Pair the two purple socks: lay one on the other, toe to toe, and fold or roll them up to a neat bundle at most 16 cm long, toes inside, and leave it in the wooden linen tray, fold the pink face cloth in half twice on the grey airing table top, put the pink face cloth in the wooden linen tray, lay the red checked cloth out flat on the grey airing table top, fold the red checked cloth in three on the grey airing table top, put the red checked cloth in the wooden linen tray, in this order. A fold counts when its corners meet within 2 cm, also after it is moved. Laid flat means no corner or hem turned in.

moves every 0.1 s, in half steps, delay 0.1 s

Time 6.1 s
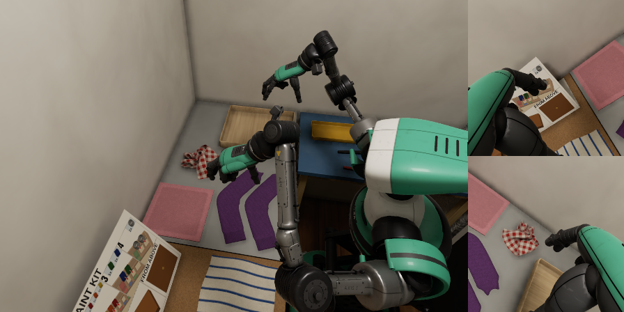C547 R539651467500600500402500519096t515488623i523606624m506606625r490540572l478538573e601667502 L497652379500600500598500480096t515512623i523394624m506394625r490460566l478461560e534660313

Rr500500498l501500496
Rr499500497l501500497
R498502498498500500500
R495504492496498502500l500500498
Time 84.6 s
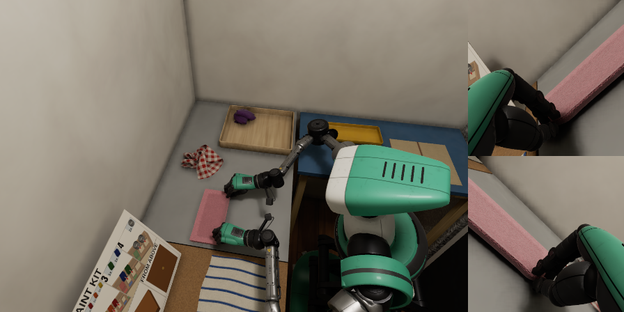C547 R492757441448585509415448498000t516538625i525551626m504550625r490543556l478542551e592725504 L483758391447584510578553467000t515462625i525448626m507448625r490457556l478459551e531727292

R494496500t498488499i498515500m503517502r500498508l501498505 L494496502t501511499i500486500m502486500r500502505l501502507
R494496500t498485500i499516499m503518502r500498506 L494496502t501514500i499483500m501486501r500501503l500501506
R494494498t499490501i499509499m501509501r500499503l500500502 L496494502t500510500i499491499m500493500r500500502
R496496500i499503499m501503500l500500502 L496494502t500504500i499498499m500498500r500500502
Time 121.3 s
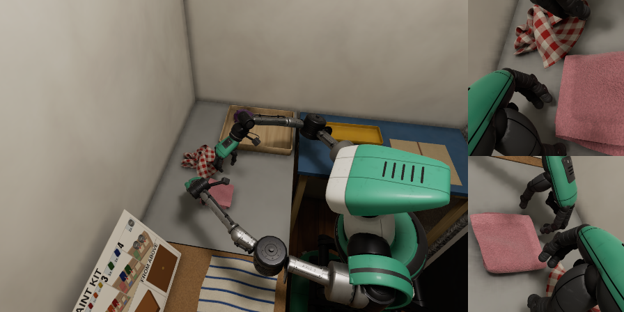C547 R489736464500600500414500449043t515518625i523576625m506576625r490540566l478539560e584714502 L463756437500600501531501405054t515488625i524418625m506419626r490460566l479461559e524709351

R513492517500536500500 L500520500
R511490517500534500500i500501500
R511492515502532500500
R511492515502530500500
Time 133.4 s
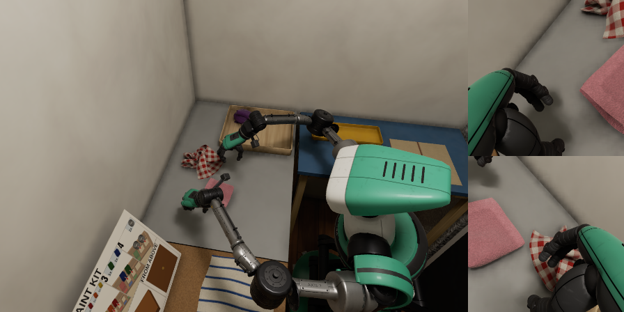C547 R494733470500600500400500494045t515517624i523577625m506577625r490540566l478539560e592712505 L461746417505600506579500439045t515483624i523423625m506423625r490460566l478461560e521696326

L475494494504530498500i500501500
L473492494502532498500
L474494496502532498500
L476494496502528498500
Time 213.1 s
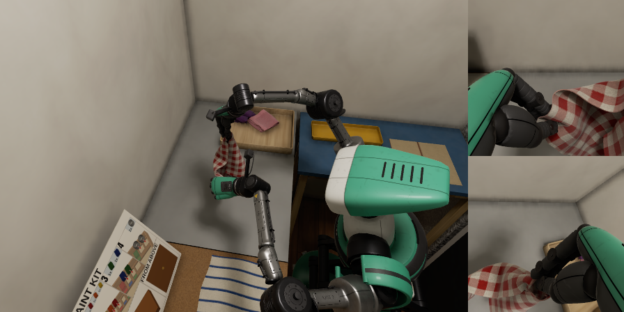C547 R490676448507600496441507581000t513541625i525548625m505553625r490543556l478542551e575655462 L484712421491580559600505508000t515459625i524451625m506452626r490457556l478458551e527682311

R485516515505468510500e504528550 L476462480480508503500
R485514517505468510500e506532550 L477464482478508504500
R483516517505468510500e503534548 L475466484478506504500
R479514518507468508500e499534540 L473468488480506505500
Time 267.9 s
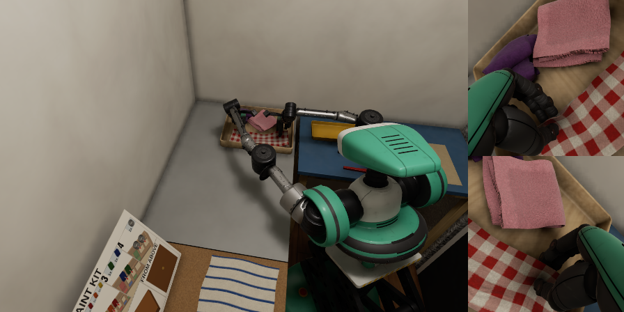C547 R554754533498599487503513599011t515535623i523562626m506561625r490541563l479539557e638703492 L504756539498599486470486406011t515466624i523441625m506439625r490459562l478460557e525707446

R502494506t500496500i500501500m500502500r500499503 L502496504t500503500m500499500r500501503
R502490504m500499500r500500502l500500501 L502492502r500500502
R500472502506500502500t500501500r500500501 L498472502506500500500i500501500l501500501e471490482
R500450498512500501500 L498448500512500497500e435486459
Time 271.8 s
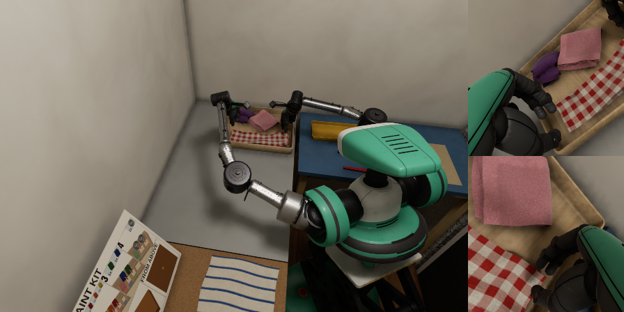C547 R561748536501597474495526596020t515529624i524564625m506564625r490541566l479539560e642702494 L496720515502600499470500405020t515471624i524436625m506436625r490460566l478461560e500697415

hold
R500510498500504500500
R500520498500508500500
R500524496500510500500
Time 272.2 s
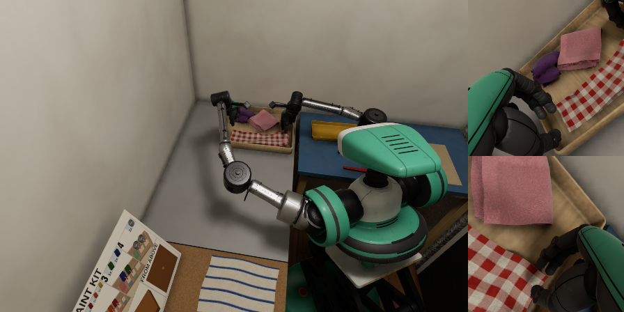C547 R561750535501597474497526597020t515529624i524564625m506564625r490541566l479539560e642702494 L496720515502600499470500405020t515471624i524436625m506436625r490460566l478461560e500696415

R500522496500510500500e498502500
R502522496500510500500
R500518498500508500500
R500510498
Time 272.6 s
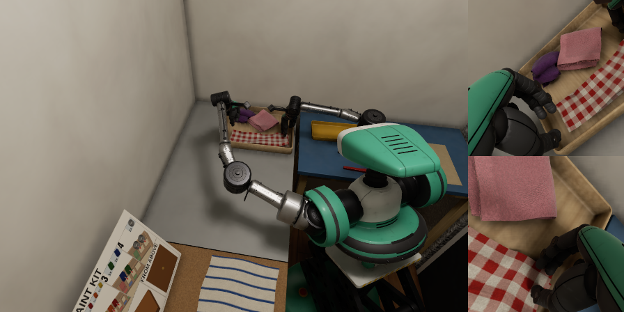C547 R561755535499597474504526596020t515529624i524564625m506564625r490541566l479539560e641704494 L496720515502600499470500405020t515471624i524436625m506436625r490460566l478461560e500697415

R500504498500502500500
hold
hold
hold
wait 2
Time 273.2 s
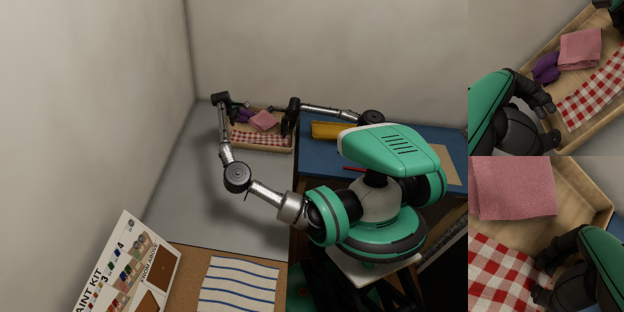C547 R561756535498597474506526596020t515529624i524564625m506564625r490541566l479539560e641704494 L496720515502600499470500405020t515471624i524436625m506436625r490460566l478461560e500697415

R500500498
hold
R502502496
R502502494
R500502494
R500502494
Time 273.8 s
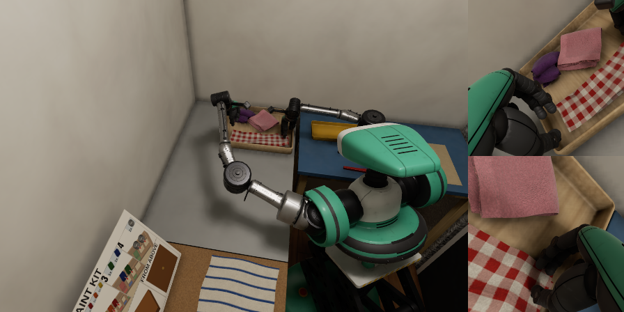C547 R561756534498597474506526596020t515529624i524564625m506564625r490541566l479539560e642704494 L496720515502600499470500405020t515471624i524436625m506436625r490460566l478461560e500697415

R499500492500498500500
R499500492
R500500494500500500500
R502500494
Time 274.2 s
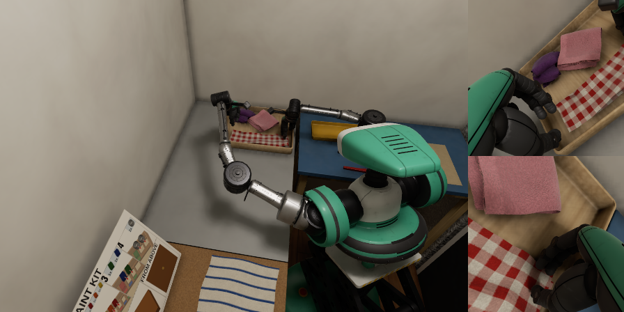C547 R560756533499597474505526597020t515529624i523564625m506564625r490541566l479539560e642704494 L496720515502600499470500405020t515471624i524436625m506436625r490460566l478461560e500697415

R502500494
R500498494
hold
hold
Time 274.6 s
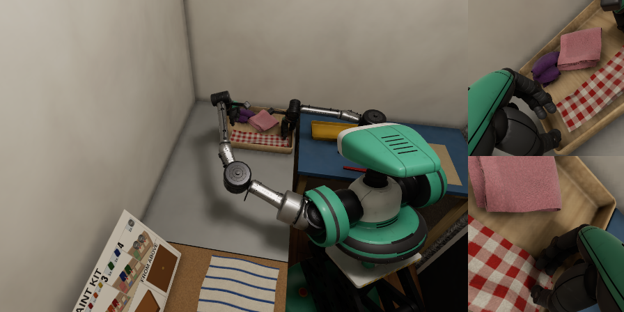C547 R560756531499597474505526596020t515529624i524564625m506564625r490541566l479539560e642704494 L496720515502600499470500405020t515471624i524436625m506436625r490460566l478461560e500697415

hold
R502480500i501501501
R502462502
R501454508
R499456512i499499499
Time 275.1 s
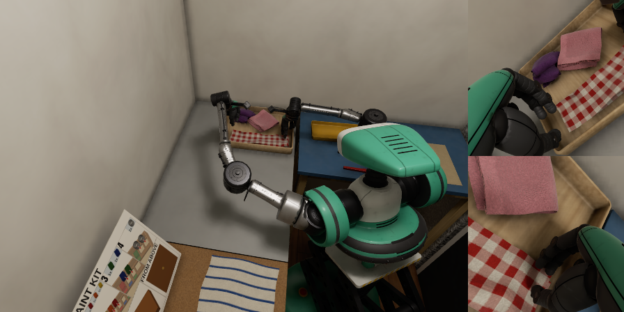C547 R561752532499597474505526596020t515529624i524565626m506564625r490541566l479539560e642703494 L496720515502600499470500405020t515471624i524436625m506436625r490460566l478461560e500697415

R501458514i499499499
R501462514
R501476508
R500492502
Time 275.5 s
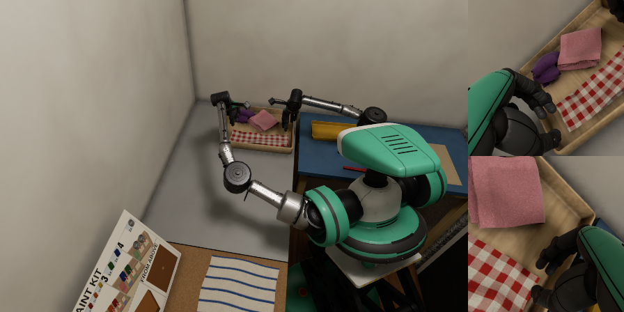C547 R561743535499597474505526596020t515529624i523564625m506564625r490541566l479539560e640699493 L496720515502600499470500405020t515471624i524436625m506436625r490460566l478461560e500697415

hold
hold
hold
R502476496
R505454490
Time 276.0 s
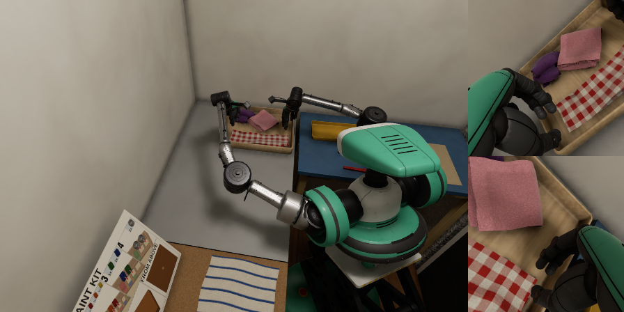C547 R561742535499597474505526596020t515529624i523564625m506564625r490541566l479539560e640699493 L496720515502600499470500405020t515471624i524436625m506436625r490460566l478461560e500697415

R509438481e508464495
R510432473
R514434469
R516448467
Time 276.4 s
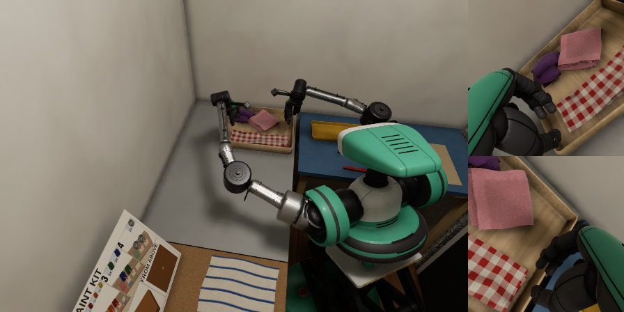C547 R562729530499597475505526597020t515529624i523564625m506564625r490541566l479539560e642692492 L496719515502600499470500405020t515471624i524436625m506436625r490460566l478461560e500696415

R514458471 L500500500
R510468475
R505482486
hold
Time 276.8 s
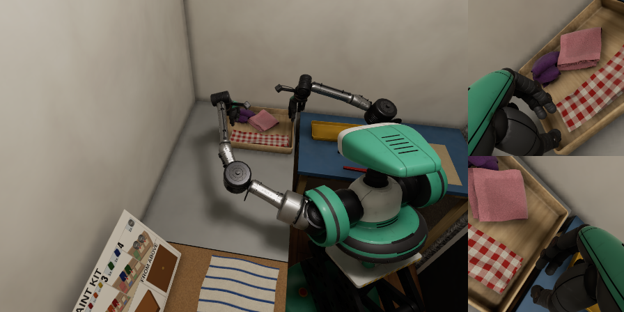C547 R565720524498597475505525597020t515529624i523564625m506564625r490541566l479539560e645689492 L496720515502600499470500405020t515471624i524436625m506436625r490460566l478461560e500697415

R502498500
hold
hold
hold
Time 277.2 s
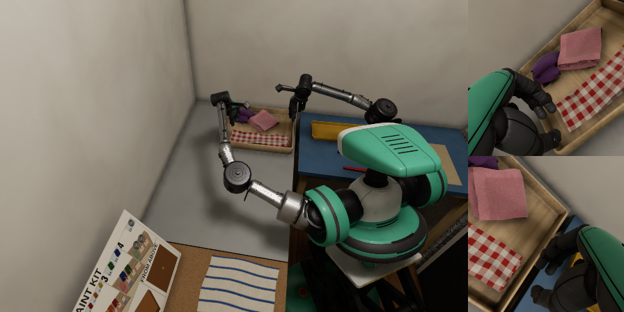C547 R565720524499597474505526596020t515529624i523564625m506564625r490541566l479539560e646688492 L496720515502600499470500405020t515471624i524436625m506436625r490460566l478461560e500697415

hold
hold
hold
hold
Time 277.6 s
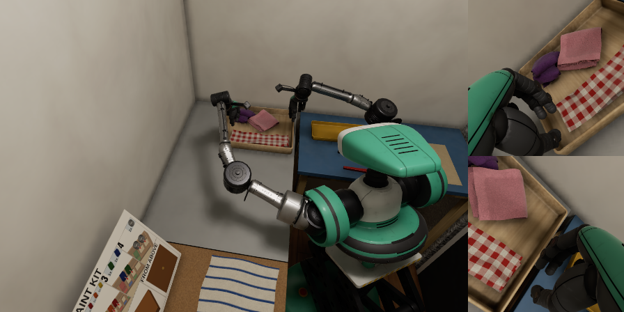C547 R565720524499597474505526596020t515529624i523564625m506564625r490541566l479539560e645688492 L496720515502600499470500405020t515471624i524436625m506436625r490460566l478461560e500696415

done
